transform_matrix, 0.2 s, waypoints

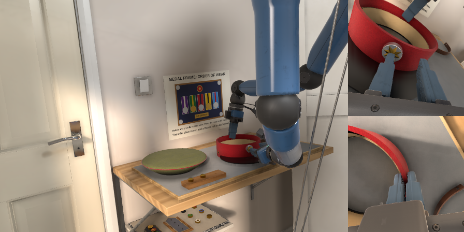R 595 -89 75, 10 19 -98, 90 -44 0, 7. L 391 -35 59, 92 -35 -16, -28 -90 34, 35. Base. Camera -357 777 383, 85 -50 -15, -52 -85 -9
right matrix: 0.427 0.899 0.097 0.595 0.878 -0.438 0.191 -0.089 0.214 0.004 -0.977 0.075; gripper: 0.007
left matrix: 0.259 -0.280 0.925 0.391 0.270 -0.898 -0.347 -0.035 0.927 0.340 -0.157 0.059; gripper: 0.035
base: 0.000 0.000 0.000

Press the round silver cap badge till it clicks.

right matrix: 0.428 0.899 0.093 0.597 0.878 -0.438 0.194 -0.090 0.215 -0.001 -0.977 0.075; gripper: 0.000
left matrix: 0.258 -0.281 0.924 0.391 0.270 -0.898 -0.348 -0.035 0.928 0.339 -0.156 0.059
